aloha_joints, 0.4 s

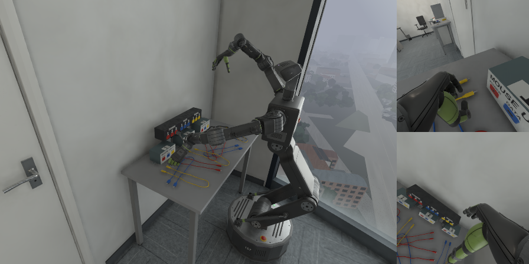R joints 137 15 -89 66 -83 97 -128, 492 -50 1347, 0 0 -100, 100 0 0, 96, tips 15 -12 123, 21 106 124, 4 106 125, -13 107 122, -28 104 102. L joints 76 44 -109 77 40 -73 152, 587 400 785, 41 -1 -91, -2 -100 0, 11, tips 17 -28 107, 18 -66 108, 6 -43 74, -10 -40 66, -21 -39 60. Torso joints 409. Base. Camera -91 1297 1609, 43 -78 -46, -86 -50 5
[1.333, 0.776, -1.894, 1.351, 0.705, -1.273, 2.651, 0.12, 0.017, -0.028, 0.107, 0.018, -0.066, 0.108, 0.006, -0.043, 0.074, -0.010, -0.040, 0.066, -0.021, -0.039, 0.060, 2.389, 0.263, -1.549, 1.158, -1.444, 1.697, -2.237, 1.00, 0.015, -0.012, 0.123, 0.021, 0.106, 0.124, 0.004, 0.106, 0.125, -0.013, 0.107, 0.122, -0.028, 0.104, 0.102, 0.409, 0.000, 0.000, 0.000]

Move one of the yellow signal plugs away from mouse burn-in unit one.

[1.276, 0.718, -1.882, 1.183, 0.708, -1.176, 2.607, 0.05, 0.018, -0.032, 0.105, 0.018, -0.063, 0.106, 0.006, -0.043, 0.073, -0.010, -0.040, 0.065, -0.021, -0.039, 0.059, 2.389, 0.262, -1.549, 1.158, -1.444, 1.697, -2.237, 1.00, 0.015, -0.012, 0.123, 0.021, 0.106, 0.124, 0.004, 0.106, 0.125, -0.013, 0.107, 0.122, -0.028, 0.104, 0.102, 0.409, 0.000, 0.000, 0.000]
